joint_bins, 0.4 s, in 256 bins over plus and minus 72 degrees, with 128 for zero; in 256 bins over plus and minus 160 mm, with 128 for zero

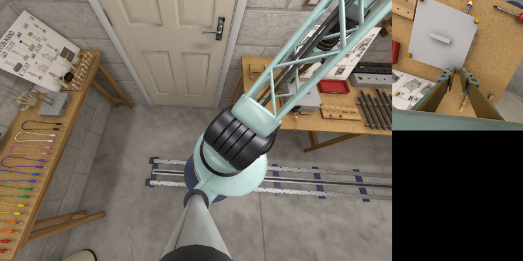R joints 90 44 116 0 20 -53, 36 -687 920, 0 0 -100, 60 80 0, 20. Torso joints 224. Base. Head -45 69. Camera 19 170 1627, 26 -26 -93, -71 -71 0

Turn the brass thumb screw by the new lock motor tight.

128 128 128 128 128 65 29 128 128 128 128 128 128
